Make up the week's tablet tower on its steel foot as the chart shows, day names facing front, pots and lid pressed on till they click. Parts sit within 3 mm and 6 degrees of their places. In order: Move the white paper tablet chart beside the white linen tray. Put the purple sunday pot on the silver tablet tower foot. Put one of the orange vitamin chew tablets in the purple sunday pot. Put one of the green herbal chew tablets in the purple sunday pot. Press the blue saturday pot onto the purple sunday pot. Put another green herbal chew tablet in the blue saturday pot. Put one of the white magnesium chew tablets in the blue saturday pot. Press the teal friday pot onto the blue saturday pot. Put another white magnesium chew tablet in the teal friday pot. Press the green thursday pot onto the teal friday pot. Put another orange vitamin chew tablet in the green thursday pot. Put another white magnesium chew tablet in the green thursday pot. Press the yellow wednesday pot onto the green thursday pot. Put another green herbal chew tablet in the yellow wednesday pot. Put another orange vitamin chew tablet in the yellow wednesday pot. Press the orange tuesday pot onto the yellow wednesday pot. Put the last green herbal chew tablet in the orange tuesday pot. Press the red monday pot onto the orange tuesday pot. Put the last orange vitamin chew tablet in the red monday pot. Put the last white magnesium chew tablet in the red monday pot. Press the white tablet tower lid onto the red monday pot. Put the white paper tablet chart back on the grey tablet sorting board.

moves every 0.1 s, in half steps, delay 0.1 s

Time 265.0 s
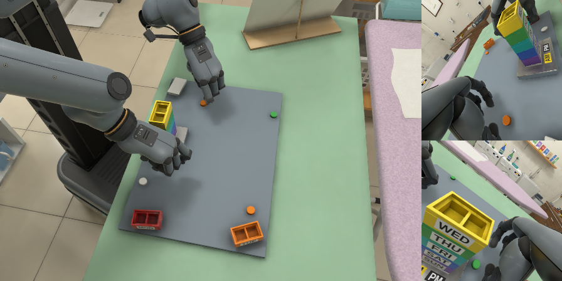C556 R467654342499600498596500472015t517525608i526569609m506544575r487540567e393538322 L488656394508600505453500588015t517476607i526432609m506456575r487459567e468616504

R500556500492500502500
R500544500491500501500
R500530500
R499518503
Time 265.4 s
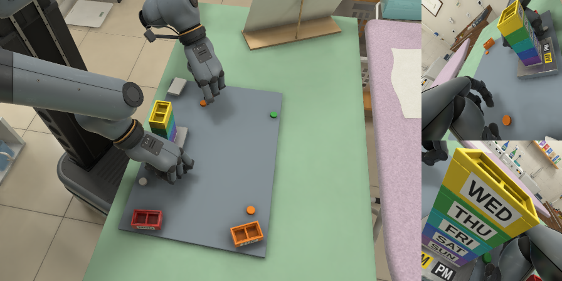C556 R467664342497600492596500472015t517525608i526569609m506544575r487540567e399546322 L489656394508600505453500588015t517476607i526432609m506456575r487459567e468616504

R498514501
hold
hold
hold
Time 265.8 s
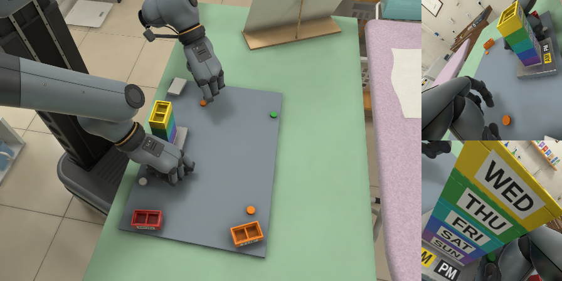C556 R467666342498600491596499472014t517525607i526568608m506544575r487540567e399549322 L488656395508600505453500588015t517476607i526432609m506456575r487459567e468616504

R497494499505500501500i500500501
R499476498509500499500
R501452497511500498500e478456499
R497438499511500498500e476444503
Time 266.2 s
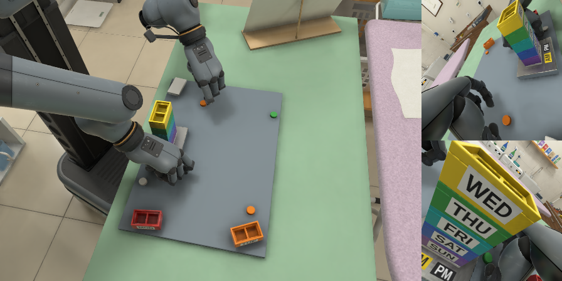C556 R467663342498600496596500472015t517524608i526568609m506544575r487540567e397547321 L489656394508600505453500588015t517476607i526432609m506456575r487459567e468616504

R500444500
R501462502
R503482501
hold
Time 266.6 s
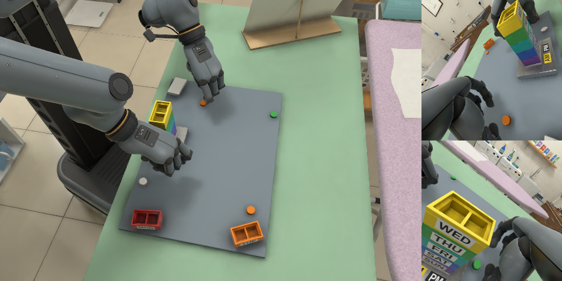C556 R467653342499600499596501472015t517524608i526568609m506544575r487540567e394537322 L488656394508600505453500588015t517476607i526432609m506456575r487459567e468616504

R499500498
hold
R498502501
R498516501497500499500
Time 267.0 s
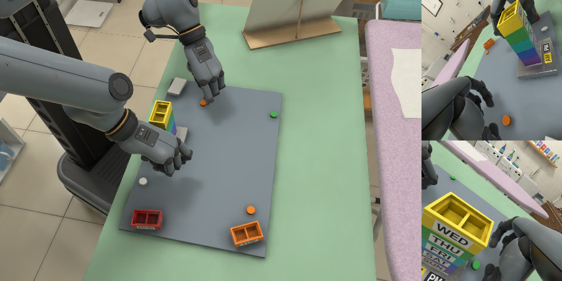C556 R467653342499600499596501472015t517524608i526568609m506544575r487540567e393537322 L488656394508600505453500588015t517476607i526432609m506456575r487459567e468616504

R498534501494500501500
R498548501492500502500
R500552500489500502500
R500542500
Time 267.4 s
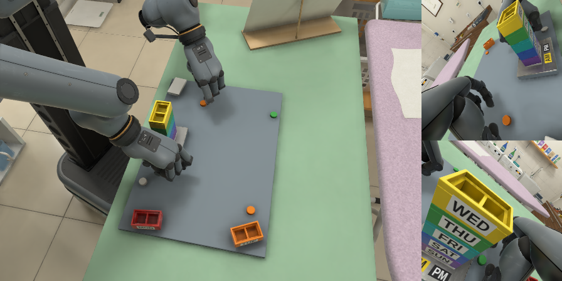C556 R467661342498600495596501472015t517524608i526568609m506544575r487540567e396542322 L488656394508600505453500588015t517476607i526432609m506456575r487459567e468616504

R499530503496500500500
R498520501
R500512500
R497510499
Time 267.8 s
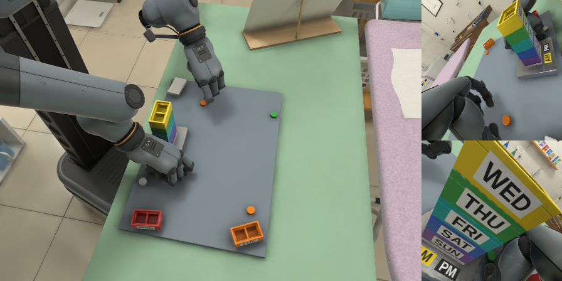C556 R467666342498600492596500472015t517524608i526568609m506544575r487540567e399548322 L488656394508600505453500588015t517476607i526432609m506456575r487459567e468616504

hold
hold
R499492498504500500500
R499476498511500498500
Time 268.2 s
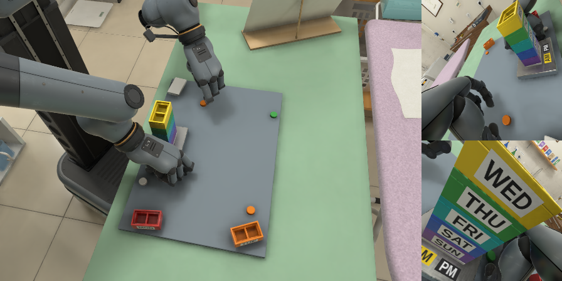C556 R467666342498600492596500472014t517525607i526568609m506544575r487540567e399548322 L488656395508600505453500588015t517476607i526432609m506456575r487459567e468616504

R499452498512500497500
R499438498511500498500
R500444500
R501462502
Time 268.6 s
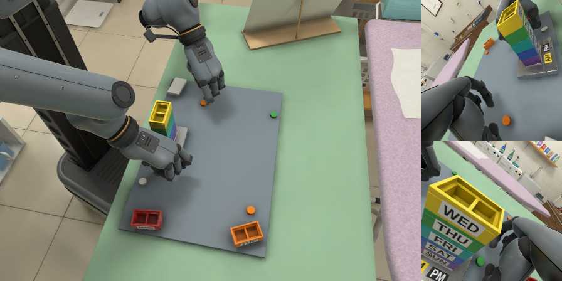C556 R467656342500600500596500472015t517524608i526568609m506544575r487540567e394541321 L488656394508600505453500588015t517476607i526432609m506456575r487459567e468616504

R500482500
hold
hold
hold
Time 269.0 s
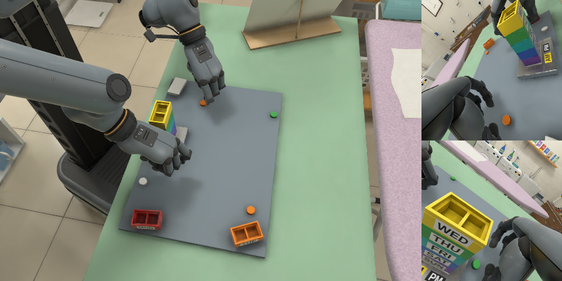C556 R467653342499600500596501472015t517524608i526568609m506544575r487540567e392537322 L489656394508600505453500588015t517476607i526432609m506456575r487459567e468616504

R501516502496500500500
R501534502491500501500
R501550502489500502500
R500554500489500502500
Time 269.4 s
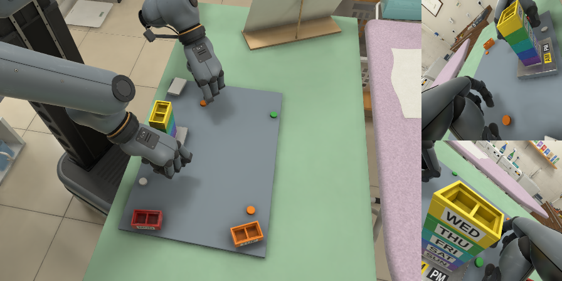C556 R467658342499600496596500472015t517524608i526568609m506544575r487540567e394540321 L488656394508600505453500588015t517476607i526432609m506456575r487459567e468616504

R500544500492500502500
R499530503496500500500
R501520502
R500514500
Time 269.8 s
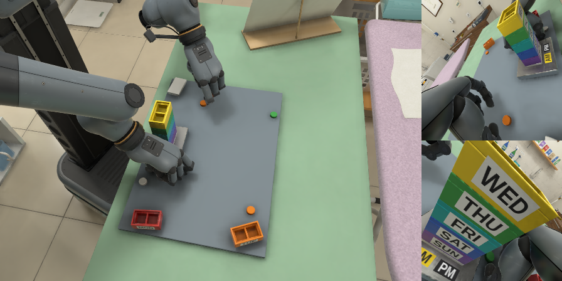C556 R467666342498600491596500472015t517524608i526568609m506544575r487540567e399548322 L488656394508600505453500588015t517476607i526432609m506456575r487459567e468616504

R497510499i500501500
hold
hold
hold
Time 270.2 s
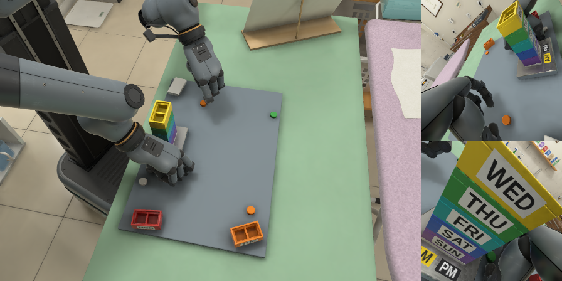C556 R467667342498600491596499472014t517525607i526568608m506544575r487540567e399549322 L488656395508600505453500588015t517476607i526432609m506456575r487459567e468616504

R499492498504500500500i500500501
R499476498509500499500
R501452497511500498500
R497438499511500498500
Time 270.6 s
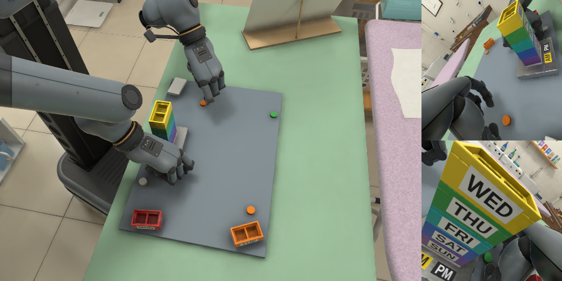C556 R467663342498600495596500472015t517524608i526568609m506544575r487540567e397547321 L489656394508600505453500588015t517476607i526432609m506456575r487459567e468616504

R498444501
R501462502
R502480499502500499500
hold
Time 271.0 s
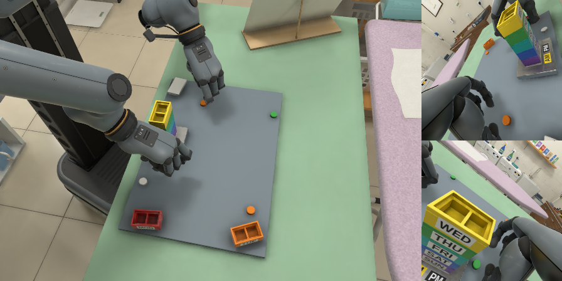C556 R467653342500600499596500472015t517524608i526568609m506544575r487540567e392538321 L488656394508600505453500588015t517476607i526432609m506456575r487459567e468616504

hold
hold
R499516503497500502500
R499536503492500502500
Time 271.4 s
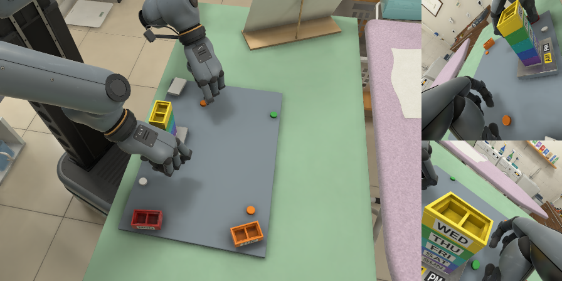C556 R467653342500600499596500472015t517524608i526568609m506544575r487540567e392538321 L488656394508600505453500588015t517476607i526432609m506456575r487459567e468616504

R501550502490500503500
R500554500490500503500
R500544500492500502500
R501528502496500500500
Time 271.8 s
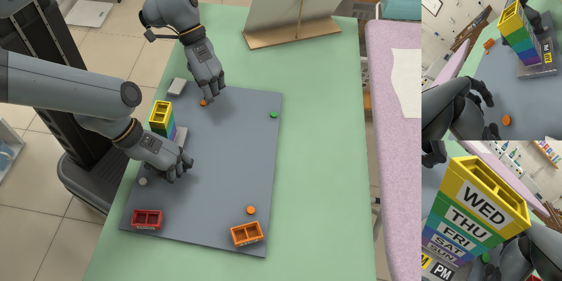C556 R467664342497600493596501472015t517524608i526568609m506544575r487540567e397545321 L489656394508600505453500588015t517476607i526432609m506456575r487459567e468616504

R499518503497500499500
R498514501e512508505
R497510499e509506504
hold
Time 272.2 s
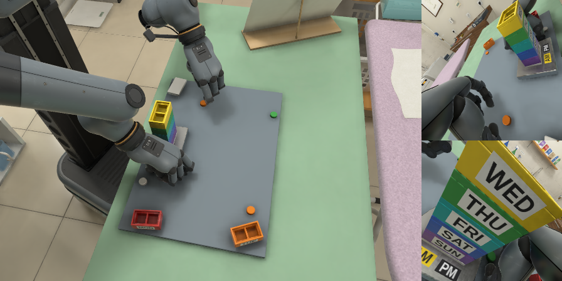C556 R467666343497600491596500472014t517525607i526568608m506544575r487540567e400548322 L488656394509600505453500588015t517476607i526432609m506456575r487459567e468616504

hold
hold
R497494499504500500500
R498476497511500498500
R501452497512500497500
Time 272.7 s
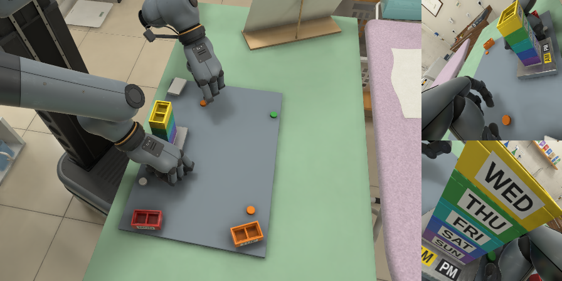C556 R467666343497600492596500472015t517525608i526568609m506544575r487540567e399548322 L488656394508600505453500588015t517476607i526432609m506456575r487459567e468616504

R500436500510500497500
R498444501506500499500
R498464501
R502482499
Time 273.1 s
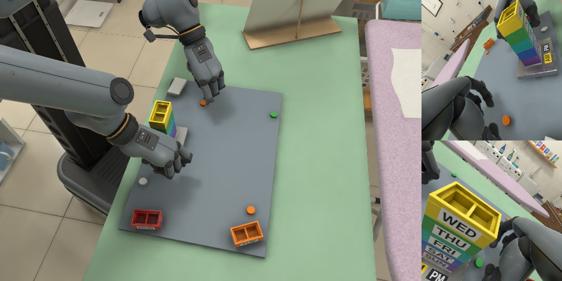C556 R467655342499600499596500472015t517524608i526568609m506544575r487540567e393539321 L488656394508600505453500588015t517476607i526432609m506456575r487459567e468616504

hold
hold
hold
R499516503496500500500
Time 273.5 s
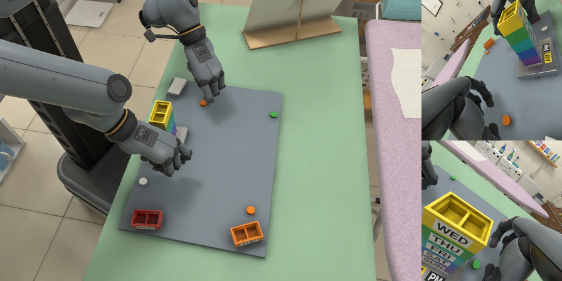C556 R467653342499600500596501472015t517524608i526568609m506544575r487540567e392537321 L489656394508600505453500588015t517476607i526432609m506456575r487459567e468616504

R499534503491500501500
R501550502491500501500
R503554501491500501500
R500544500492500502500
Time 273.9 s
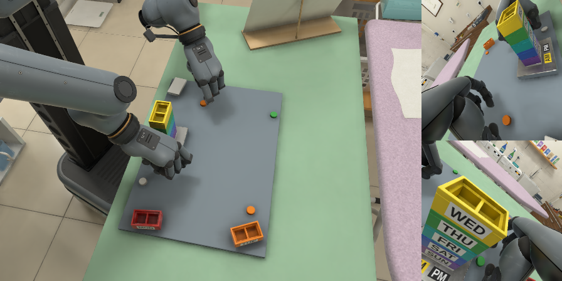C556 R467659343498600495596500472015t517524608i526568609m506544575r487540567e395543321 L488656394508600505453500588015t517476607i526432609m506456575r487459567e468616504

R499528503
R498518501497500499500
R498514501
hold
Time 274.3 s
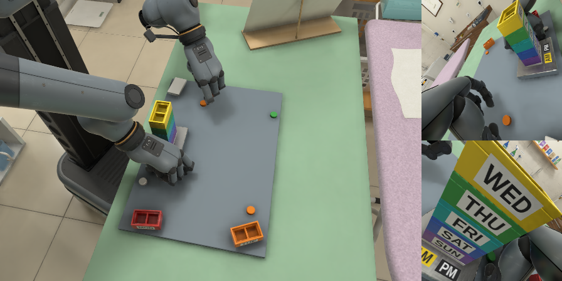C556 R467666343498600491596500472015t517524608i526568609m506544575r487540567e399549321 L488656394508600505453500588015t517476607i526432609m506456575r487459567e468616504

hold
R499508498
hold
R499506498
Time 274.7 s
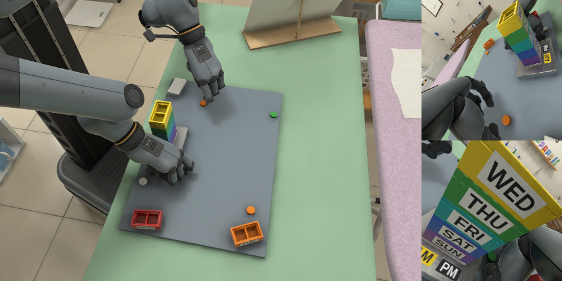C556 R467667343498600491596499472014t517525607i526568608m506544575r487540567e399549321 L488656395508600505453500588015t517476607i526432609m506456575r487459567e468616504

R499492498504500500500i500501501
R499476498511500498500
R501452497512500497500e478456499
R499438498511500498500
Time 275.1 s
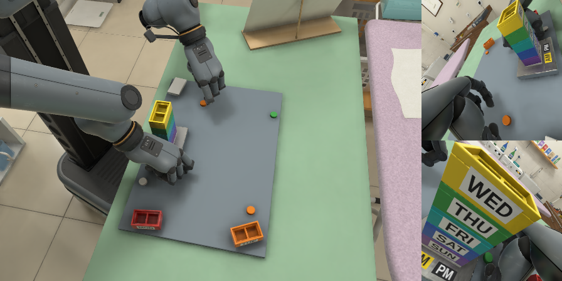C556 R467663342499600496596500472015t517524608i526568609m506544575r487540567e397547321 L489656394508600505453500588015t517476607i526432609m506456575r487459567e468616504

R498444501506500499500
R498462501
R502482499
hold
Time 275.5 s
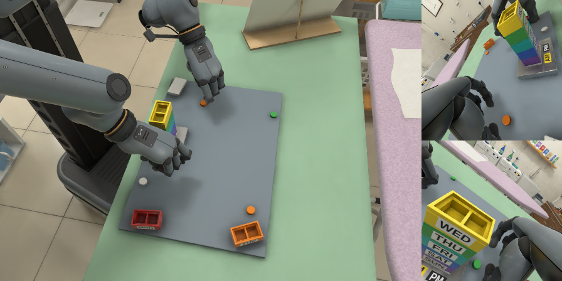C556 R467653342500600500596500472015t517524608i526569609m506544575r487540567e392538321 L488656395508600505453500588015t517476607i526432609m506456575r487459567e468616504

hold
hold
R499516503496500500500
R499534503492500502500
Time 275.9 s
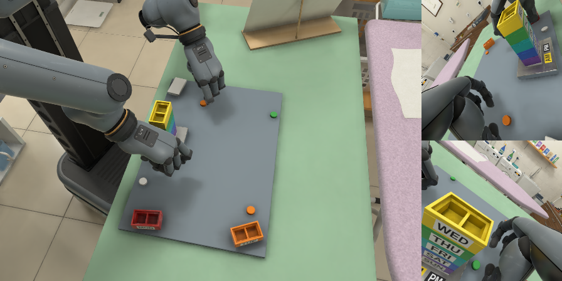C556 R467653342500600499596500472015t517524608i526569609m506544575r487540567e392537321 L488656394508600505453500588015t517476607i526432609m506456575r487459567e468616504

R498548501490500503500
R500554500490500503500
R500544500492500502500
R500530500496500500500
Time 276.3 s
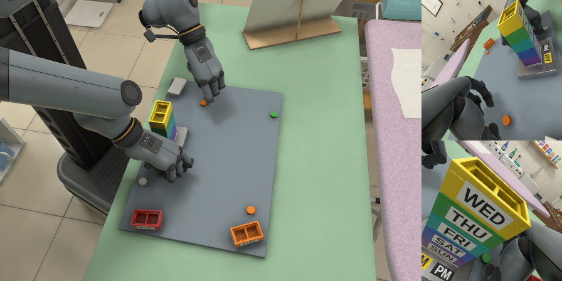C556 R467664342497600493596501472015t517524608i526569609m506544575r487540567e398544322 L489656394508600505453500588015t517476607i526432609m506456575r487459567e468616504

R501518502497500499500
R498512501
R498510501
hold
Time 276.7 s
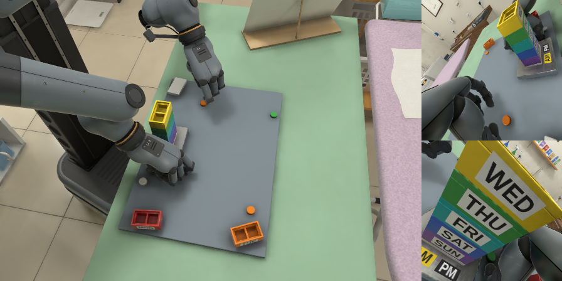C556 R467666342498600491596500472015t517525608i526568608m506544575r487540567e399548322 L488656394508600505453500588015t517476607i526432609m506456575r487459567e468616504

R497508499i500500501
hold
R497506499
R497492499504500500500
R497476499511500498500
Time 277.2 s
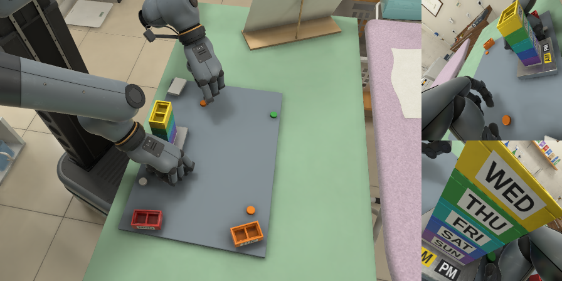C556 R467666342498600491596500472015t517525607i526568608m506544575r487540567e399548322 L488656394508600505453500588015t517476607i526432609m506456575r487459567e468616504

R498452497512500497500
R499438498511500496500
R500444500e479456503
R498464501
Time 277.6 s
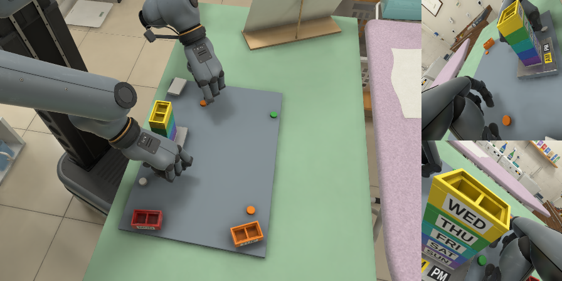C556 R467658342500600499596500472015t517524608i526568609m506544575r487540567e393542321 L488656394508600505453500588015t517476607i526432609m506456575r487459567e468616504

R501482502501500502500
hold
hold
hold
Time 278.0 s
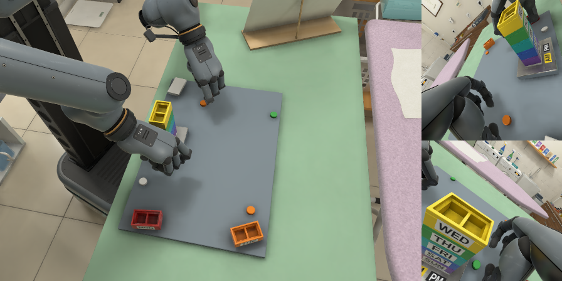C556 R467653342500600500596500472015t517524608i526568609m506544575r487540567e392537322 L489656394508600505453500588015t517476607i526432609m506456575r487459567e468616504

R500516500496500500500
R501534502492500502500
R501550502490500503500
R502554499489500502500
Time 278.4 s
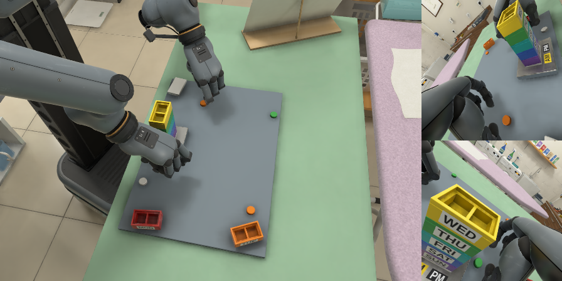C556 R467656342499600497596500472015t517524608i526568609m506544575r487540567e394540322 L488656394508600505453500588015t517476607i526432609m506456575r487459567e468616504

R500544500491500501500
R498528501
R498518501
R500514500498500501500
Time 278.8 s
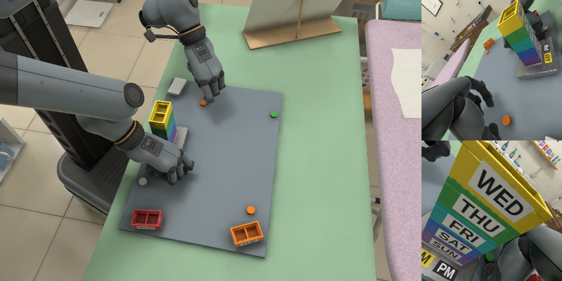C556 R467666342498600492596500472015t517524608i526568609m506544575r487540567e399547322 L489656394508600505453500588015t517476607i526432609m506456575r487459567e468616504

hold
hold
hold
R497494499506500499500
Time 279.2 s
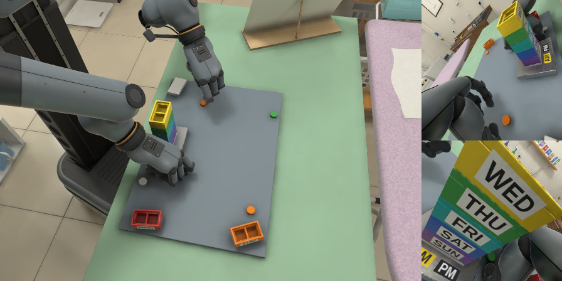C556 R467666342498600491596500472015t517524607i526568608m506544575r487540567e400548322 L488656395508600505453500588015t517476607i526432609m506456575r487459567e468616504

R496476498512500497500
R498452497512500497500
R500438500510500497500
R501444502506500499500e481454504
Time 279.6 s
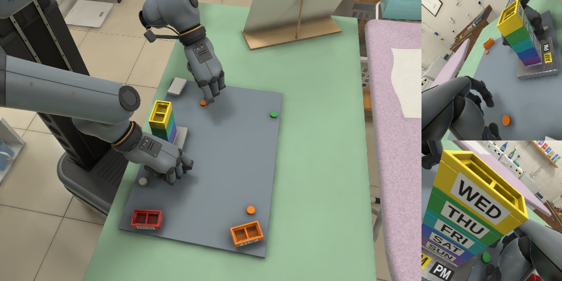C556 R467661342499600497596500472015t517524608i526568609m506544575r487540567e395544321 L489656394508600505453500588015t517476607i526432609m506456575r487459567e468616504

R498462501e492464507
R502482499e499480505
Re498494501
hold
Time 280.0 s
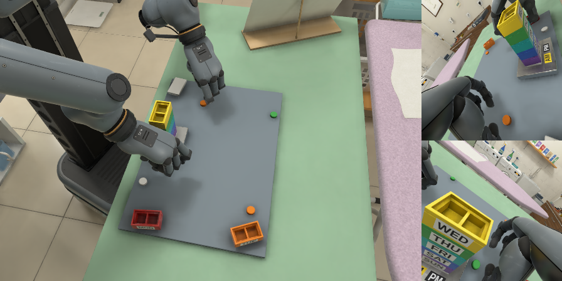C556 R467653342500600500596500472015t517524608i526568609m506544575r487540567e393537322 L488656395508600505453500588015t517476607i526432609m506456575r487459567e468616504

hold
R499516503496500500500
R499534503491500501500
R499548503489500502500
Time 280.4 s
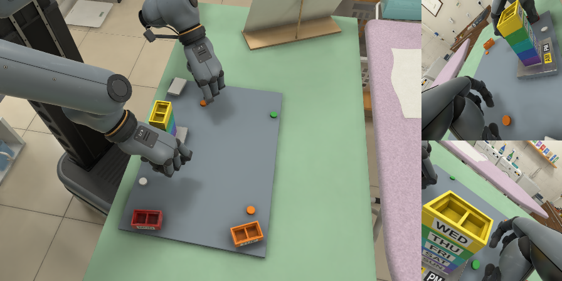C556 R467654342499600499596500472015t517524608i526568609m506544575r487540567e393538322 L488656394508600505453500588015t517476607i526432609m506456575r487459567e468616504

R501554502490500503500
R501544502492500502500
R499530503
R498518501497500499500
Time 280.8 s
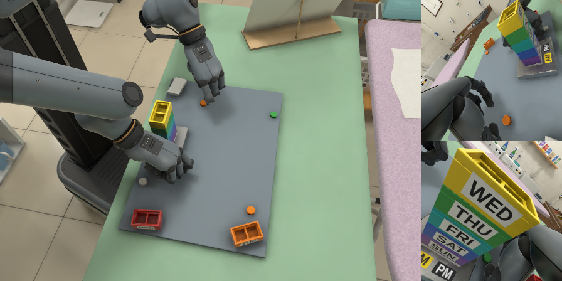C556 R467664342497600492596500472015t517524608i526568609m506544575r487540567e398546322 L489656394508600505453500588015t517476607i526432609m506456575r487459567e468616504

R499514498
hold
hold
hold
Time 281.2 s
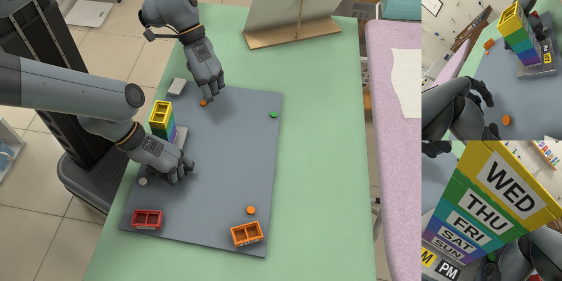C556 R467666343498600491596499472014t517525607i526568609m506544575r487540567e399549322 L488656395508600505453500588015t517476607i526432609m506456575r487459567e468616504

R497494499507500500500
R496476498511500498500e485474497
R500450496512500497500
R500436500511500498500
